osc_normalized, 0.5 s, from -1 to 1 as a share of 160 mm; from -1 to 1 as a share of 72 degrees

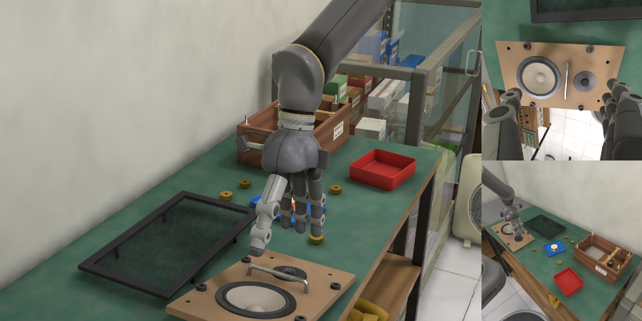R 535 321 141, 7 27 -96, -25 -93 -28, 152, tips 0 -89 177, 30 92 178, 0 90 179, -30 91 178. Base. Camera 378 1218 683, 22 -88 -41, -97 -24 -1

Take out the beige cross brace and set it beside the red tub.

[0.031, -0.347, 0.104, -0.026, 0.006, 0.000, -0.74, 0.000, 0.091, 0.002, 0.000, -0.102, -0.001, 0.000, -0.099, -0.003, 0.000, -0.107, 0.002, 0.000, 0.000, 0.000]
